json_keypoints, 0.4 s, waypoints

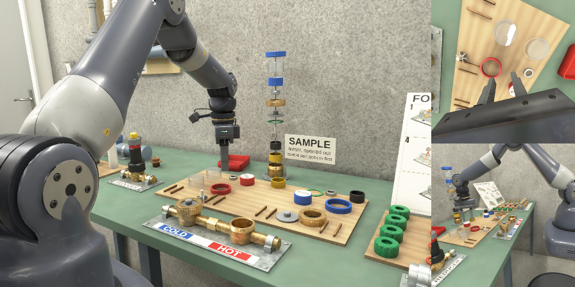R 612 109 78, -1 0 -100, 80 60 -1, 35. Base. Camera -89 -372 340, 79 57 -23, 58 -81 -4
{"arm": {"points": [613.4, 109.6, 197.7, 589.6, 92.6, 78.1, 633.6, 125.9, 77.3]}, "base": [0.0, 0.0, 0.000]}

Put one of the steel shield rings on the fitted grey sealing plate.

{"arm": {"points": [679.3, 125.1, 172.4, 674.6, 97.5, 52.5, 682.9, 152.0, 52.4]}}
